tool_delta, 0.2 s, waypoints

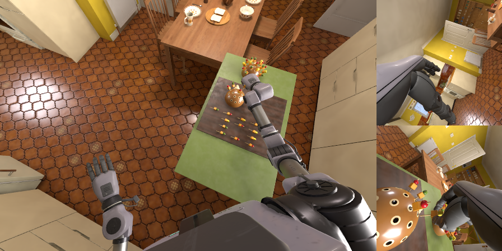R 380 709 516, 30 88 37, -46 -20 86, 2, tips 14 33 124, 21 56 125, 5 45 63, -12 43 56, -28 40 51. L -355 580 -4, -63 61 49, -1 62 -78, 96, tips 15 12 123, 26 -105 124, 5 -106 125, -16 -106 122, -40 -102 103. Base. Camera 840, 0 95 31, 100 0 0

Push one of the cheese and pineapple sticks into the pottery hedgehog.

R501502501497502505498t507526489i498475487m500500501r500500500l500500500 L500500500m500500500 B500500500
